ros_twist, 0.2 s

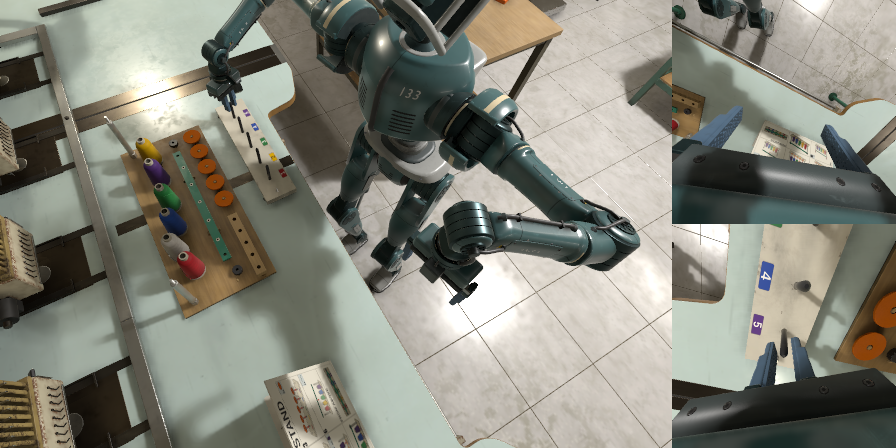R 270 -537 85, 0 0 -100, 97 26 0, 21. L 363 359 386, 0 0 -100, 0 100 0, 110. Base. Camera 673 399 1068, -33 -32 -89, -74 68 3

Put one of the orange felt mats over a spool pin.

right_twist: {linear: {x: 0.003, y: 0.002, z: 0.076}, angular: {x: 0.00, y: 0.00, z: 0.00}}
right_gripper: {position: 0.061}
left_twist: {linear: {x: 0.000, y: 0.000, z: 0.000}, angular: {x: 0.00, y: 0.00, z: 0.00}}
left_gripper: {position: 0.110}
cmd_vel: {linear: {x: 0.000, y: 0.000}, angular: {z: 0.00}}
